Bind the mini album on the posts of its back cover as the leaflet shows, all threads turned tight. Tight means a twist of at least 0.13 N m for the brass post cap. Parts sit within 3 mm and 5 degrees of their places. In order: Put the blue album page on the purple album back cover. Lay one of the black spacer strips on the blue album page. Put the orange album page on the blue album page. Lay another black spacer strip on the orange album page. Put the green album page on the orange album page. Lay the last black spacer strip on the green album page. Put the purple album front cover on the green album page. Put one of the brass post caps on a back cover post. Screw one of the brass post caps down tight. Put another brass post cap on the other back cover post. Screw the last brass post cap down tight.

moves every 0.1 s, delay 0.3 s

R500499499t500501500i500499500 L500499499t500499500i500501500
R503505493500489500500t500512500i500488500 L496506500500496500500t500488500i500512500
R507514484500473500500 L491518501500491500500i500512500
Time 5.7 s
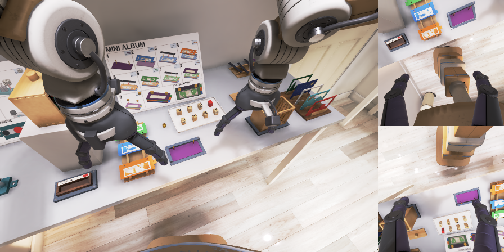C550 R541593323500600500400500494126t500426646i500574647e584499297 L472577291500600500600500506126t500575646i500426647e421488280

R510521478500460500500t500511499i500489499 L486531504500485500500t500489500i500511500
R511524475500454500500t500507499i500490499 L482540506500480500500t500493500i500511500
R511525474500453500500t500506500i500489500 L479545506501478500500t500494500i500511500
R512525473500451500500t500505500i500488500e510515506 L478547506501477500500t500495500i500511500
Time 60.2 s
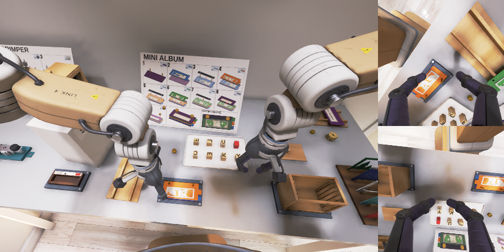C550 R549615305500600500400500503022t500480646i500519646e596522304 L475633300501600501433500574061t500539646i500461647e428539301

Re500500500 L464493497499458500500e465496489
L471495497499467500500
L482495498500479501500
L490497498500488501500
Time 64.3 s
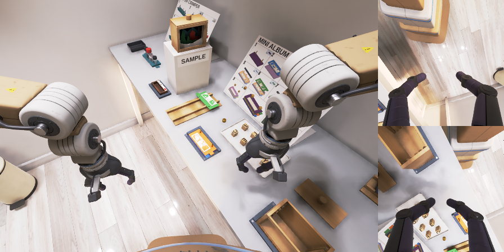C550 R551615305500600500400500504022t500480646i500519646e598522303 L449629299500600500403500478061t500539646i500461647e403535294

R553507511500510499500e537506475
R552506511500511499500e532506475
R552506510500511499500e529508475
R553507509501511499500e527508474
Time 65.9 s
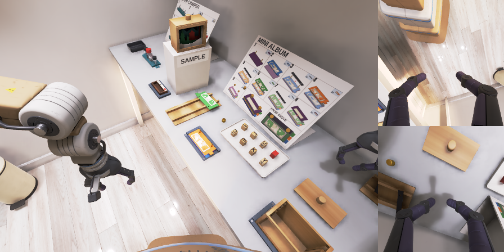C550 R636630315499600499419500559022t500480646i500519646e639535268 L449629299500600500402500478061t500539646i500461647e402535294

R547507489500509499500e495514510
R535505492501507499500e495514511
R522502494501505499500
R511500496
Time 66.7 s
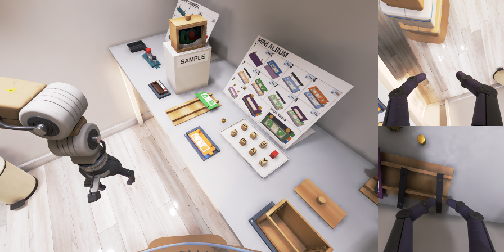C550 R669636309499600500434499575022t500480646i500519646e638542269 L448629299500600500402500478061t500539646i500461647e401535294

hold
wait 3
R494505496
R491512493500501499500
R492514493
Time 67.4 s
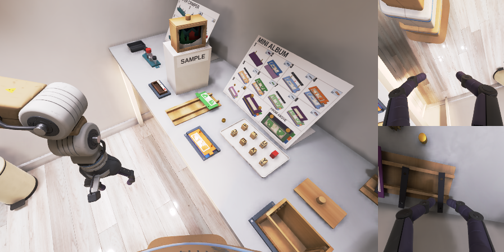C550 R670636309500600500434500575022t500480646i500519646e638542270 L448629299500600500402500478061t500539646i500461647e401535294

R494510494
R496506496
R498502498
hold
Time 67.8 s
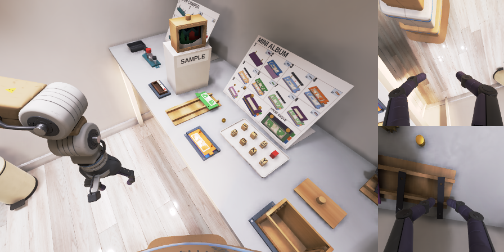C550 R668640307501600500435500576022t500480646i500519646e639544268 L448629299500600500402500478061t500539646i500461647e401535294

hold
R498498498
hold
hold
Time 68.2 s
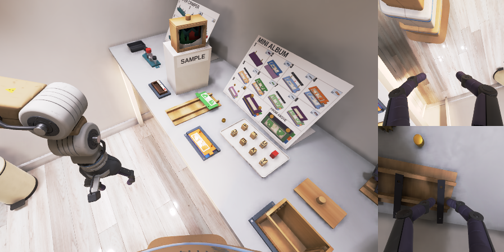C550 R667642306500600500435500576022t500480646i500519646e639544267 L448629299500600500402500478061t500539646i500461647e401535294

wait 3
R499499499
R499502499500500501500
R499503498
R499504498
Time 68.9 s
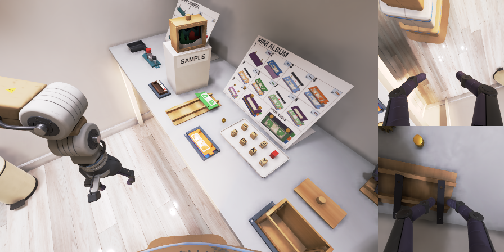C550 R667643306500600500435500576022t500480646i500519646e639544267 L448629299500600500402500478061t500539646i500461647e401535294

R498504499
R498503499
R499502499
hold
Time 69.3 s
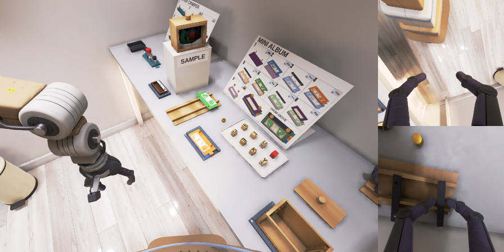C550 R667645306499600500435500576022t500480646i500519646e639546268 L448629299500600500402500478061t500539646i500461647e401535294

hold
hold
Rt500506500i500496501
hold
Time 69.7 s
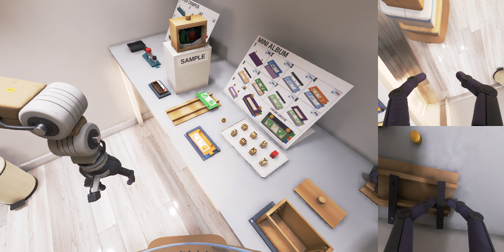C550 R667646306499600500435500576022t500480646i500519646e638547269 L448629299500600500402500478061t500539646i500461647e401535294

Rt500506500i500495500
Rt500506500i500494500
Rt500502499i500496499
Rt500505498i500492497
hold
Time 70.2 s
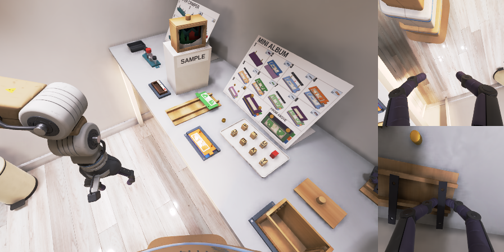C550 R667646306499600500435500576014t500486647i500516647e638547269 L448629299500600500402500478061t500539646i500461647e401535294

Rt500506498i500491497
hold
hold
R497485499
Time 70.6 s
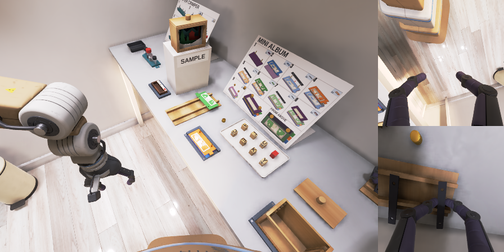C550 R667646306499600500435500576012t500486646i500515647e638547269 L448629299500600500402500478061t500539646i500461647e401535294

R494472500500499500500
R480470503500493500500
R464477506500487500500
R452482510500483500500
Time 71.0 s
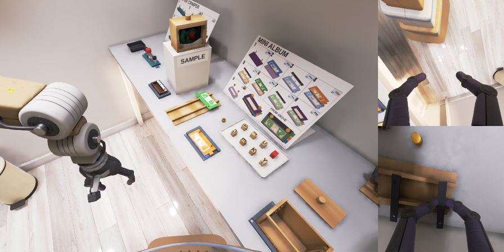C550 R667643306500600500435500576012t500487646i500515647e639546268 L448629299500600500402500478061t500539646i500461647e401535294

R446485512500481500500
R444487512499480500500
R444487511499480501500e494493514
R444487510500480501500e493492517
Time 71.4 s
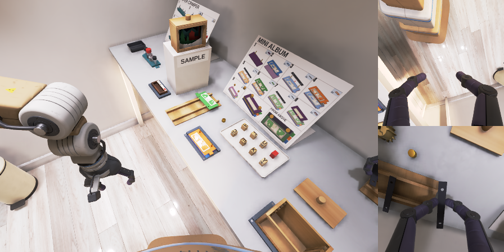C550 R652634310500600501421500562012t500487646i500515647e641540263 L448629299500600500402500478061t500539646i500461647e401535294

R443487507500480501500
R442487504500480501500
R443488502499480501500
R442487499499479501500
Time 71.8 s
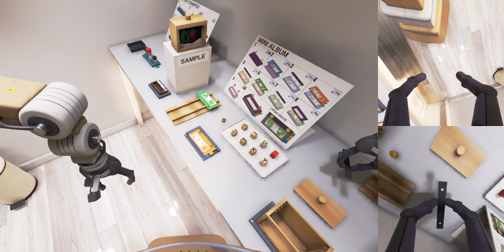C550 R629629315500600501407500537012t500487646i500515647e640538266 L449629299500600500402500478061t500539646i500461647e402535294

R442488496500479500500e482492527
R442488493500479500500e479485529
R443489491500479501500e475485530
R444488489499480501500e472486530
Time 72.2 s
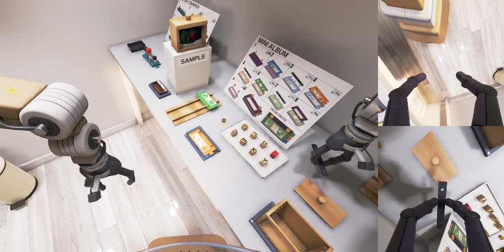C550 R606625316500600500400500508012t500487646i500515647e636536275 L449629299500600500402500478061t500539646i500461647e402535294

R443489488499480501500e468484531
R444489487500480501500e463484530
R444489487500480501500e459487529
R445489487499480500500e455490528
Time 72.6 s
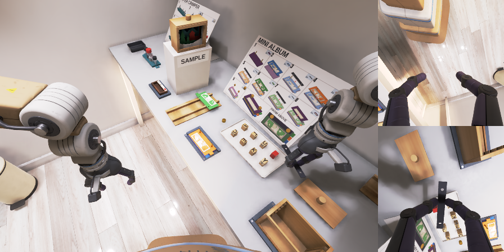C550 R583620312501600500402501479012t500487646i500515647e626530287 L449629299500600500402500478061t500539646i500461647e402535294

R448490488499481500500e455492524
R461492490500486501500
R475495493500491501500
R487496496500495501500
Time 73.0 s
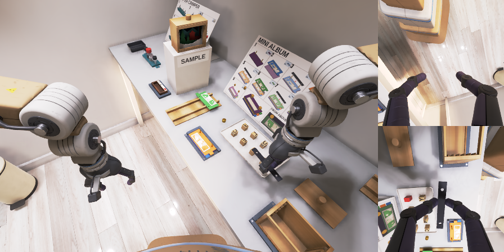C550 R560616307501600500412501452012t500487646i500515647e609524299 L449629299500600500402500478061t500539646i500461647e402535294

R493498497
hold
hold
hold
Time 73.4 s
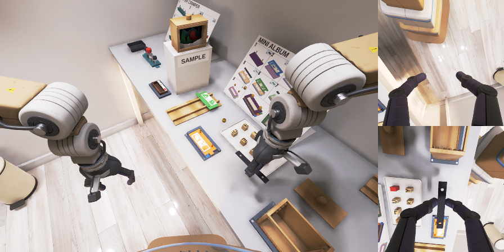C550 R551615305500600500419500441012t500487646i500515647e599522303 L449629299500600500402500478061t500539646i500461647e402535294

hold
hold
R502499499
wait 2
R500499499
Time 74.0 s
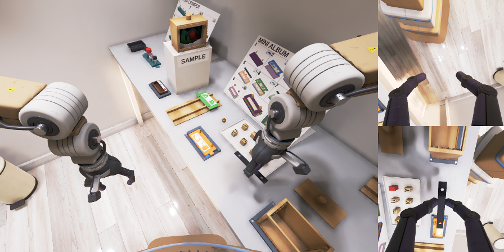C550 R550615305500600500419500441012t500487646i500515647e598522303 L449629299500600500402500478061t500539646i500461647e402535294

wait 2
B502503495
B506508486
B511513475
B515518465
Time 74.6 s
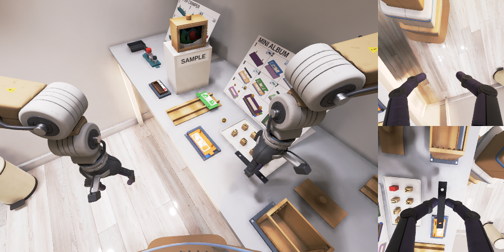C550 R551615305500600500419500441012t500487646i500515647e598522303 L449629299500600500402500478061t500539646i500461647e402535294

B519524455
B524529446
B528532439
B531535432
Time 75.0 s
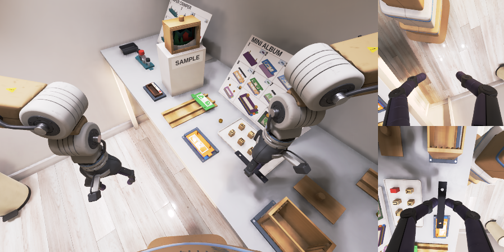C550 R550615305500600500419500441012t500487646i500515647e598522304 L449629299500600500402500478061t500539646i500461647e402535295

B534539424
B535540421
B537542419
B538543417
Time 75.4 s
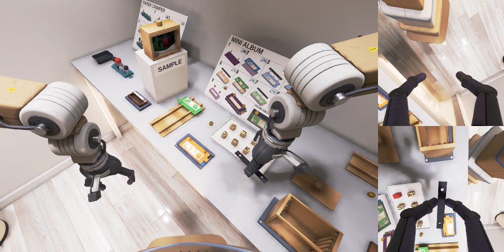C550 R550615305500600500419500441012t500487646i500515647e598522304 L449629299500600500402500478061t500539646i500461647e402535295

B538543416
B538543416
B537542419
B535539424
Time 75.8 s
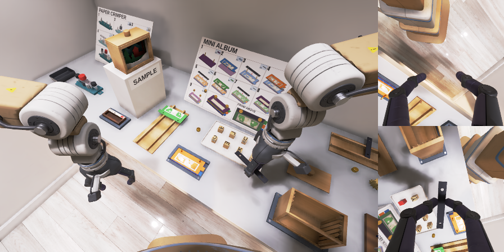C550 R551615305500600500419500441012t500487646i500515647e599522304 L449629299500600500402500478061t500539646i500461647e403535294

B533537428
B529534434
B525529444
B522526450
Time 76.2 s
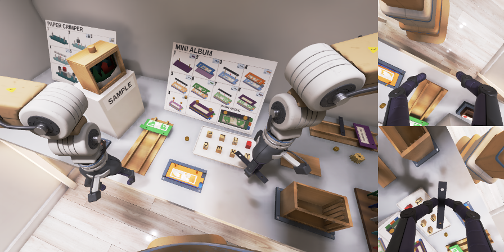C550 R551615305500600500419500441012t500487646i500515647e599522303 L449629299500600500402500478061t500539646i500461647e403535294

B517521460
B513516471
B508509483
B503504492
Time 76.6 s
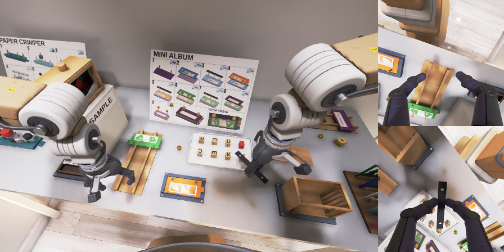C550 R551615305500600500419500441012t500487646i500515647e599522303 L449629298500600500402500478061t500539646i500461647e403535294

hold
hold
hold
hold
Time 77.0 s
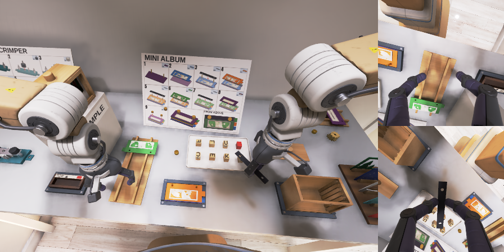C550 R551615305500600500419500441012t500487646i500515647e599522303 L449629298500600500403500478061t500539646i500461647e403535293

R488505499500494500500 L502501513500489500500
R476511497500487500500 L505503528500477500500
R464517496501481501500 L507506542500467500500
R458520496501477501500 L507507549501461500500
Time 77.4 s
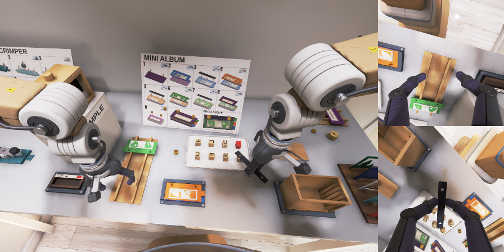C550 R550615305500600500419500441012t500487646i500515647e598522303 L449629299500600500402500478061t500539646i500461647e402535294

R454522496501475501500 L508507552501458500500
R453523495500475501500 L509507553501457500500
R454523495501475501500e453516502 L509507552501458500500
R454523495501475501500e453515499 L509506549502460500500
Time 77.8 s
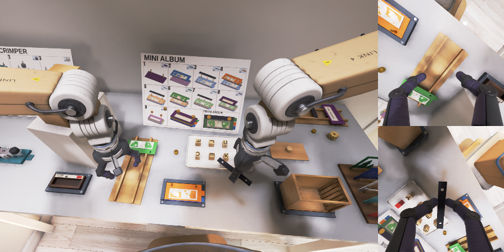C550 R538622304499600500436500424012t500487646i500515647e585527308 L451631314499600499420499440061t500539646i500461647e408538296

R455523496501475501500e453516495 L507504538502469500500
R458522496501476501500 L505502524502480500500
R467517497501482501500 L503500513502488500500
R479512497501489501500 L502500506501494500500
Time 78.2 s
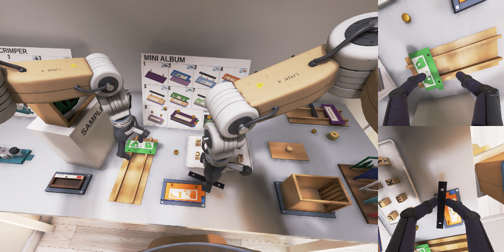C550 R518632302499600500467499405012t500487646i500515647e564534308 L455635336500600499469499405061t500539646i500461647e423543300

R489507498501494501500 L501499502501497500500
R495504499500496501500
hold
R500499499
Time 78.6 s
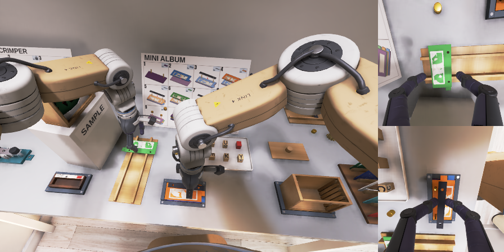C550 R504640301498600499493499400012t500487646i500515647e550540305 L456636344500600499489499401061t500539646i500461647e432545301

hold
hold
hold
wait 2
L502499497
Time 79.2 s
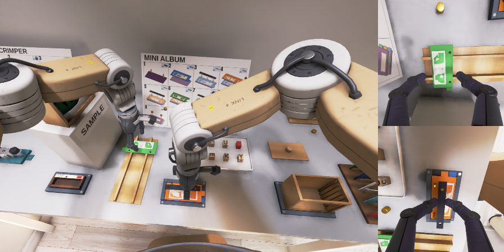C550 R502641301498600499496499400012t500487646i500515647e548541305 L456636344500600500490500401061t500539646i500461647e431545301

R502499500
L502498497
R501499499
hold
L500500497
L500506496
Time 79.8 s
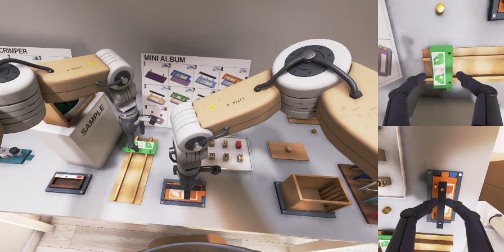C550 R503641302498600499496499400012t500487646i500515647e549541305 L457636344500600500490500401061t500539646i500461647e432545301

L501512496500499500500
L501513496
L501509497
L500505497
L500502498
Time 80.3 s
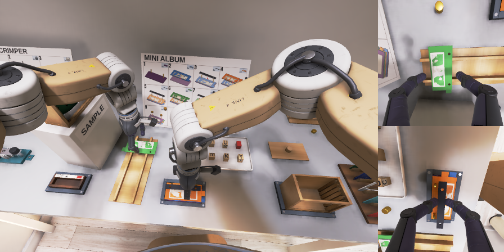C550 R502641302498600499496499400012t500487646i500515647e549541305 L457639343500600500490500400061t500539646i500461647e432547300

hold
hold
hold
hold
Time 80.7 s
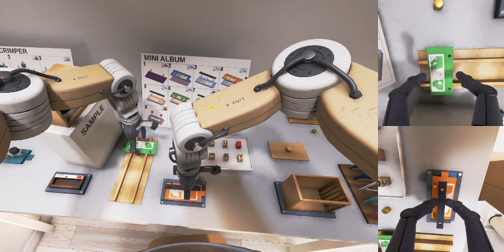C550 R502641302498600499496499400012t500487646i500515647e549541305 L457642343500600500491500400061t500539646i500461647e433549300

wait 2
L500499497
L499501497
L499503497
L498503498
L499502498
L500502498
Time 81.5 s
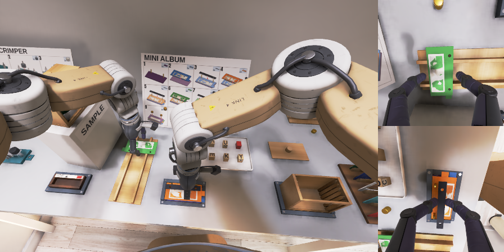C550 R502641302498600499496499400012t500487646i500515647e549541305 L456643343500600500491500400061t500539646i500461647e433550300

L501503498
L500503498
L500502497
hold
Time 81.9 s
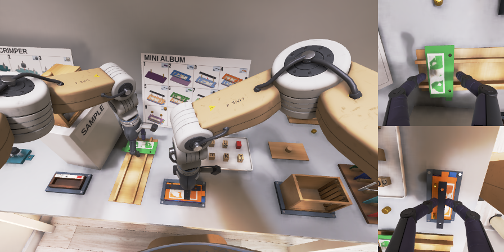C550 R502641302498600499496499400012t500487646i500515647e549541305 L456645343500600500491500400061t500539646i500461647e433551300

hold
L501498498
Lt500495500i500505500
hold
Lt500495500i500505500
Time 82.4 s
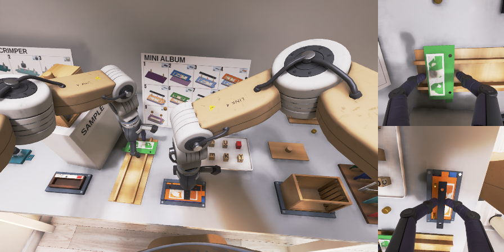C550 R502641302498600499496499400012t500487646i500515647e549541305 L456646343500600500491500400061t500539646i500461647e433552300

Lt500495500i500505500
Lt500497499i500504499
Lt500496499i500507499
hold
Lt500495500i500508499
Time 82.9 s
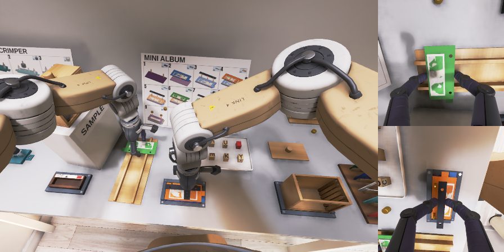C550 R502641302498600499496499400012t500487646i500515647e549541305 L456646343500600500491500400053t500534646i500465647e434552300

hold
hold
R502500503
R503501506501501500500
R503501507
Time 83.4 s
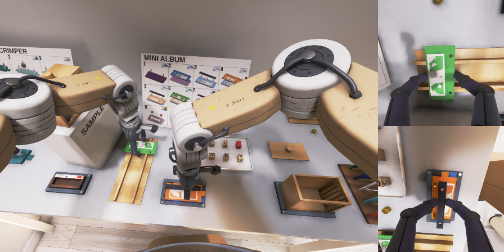C550 R502641302498600499496499400012t500487646i500515647e549541305 L456646343500600500491500400052t500534646i500466647e434552300

R502501506
R502500504500501500500
R501499502
R501499500
